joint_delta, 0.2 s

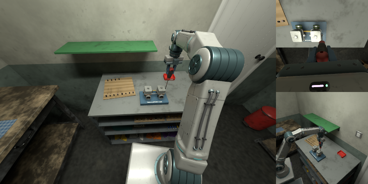R joints 6 26 10 74 -5 83 168, 598 5 289, -5 -1 -100, 27 -96 0, 31. Torso joints 509. Camera 3 161 672, 69 9 -72, 13 -99 0

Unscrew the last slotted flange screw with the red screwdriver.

R534506562500460501294491
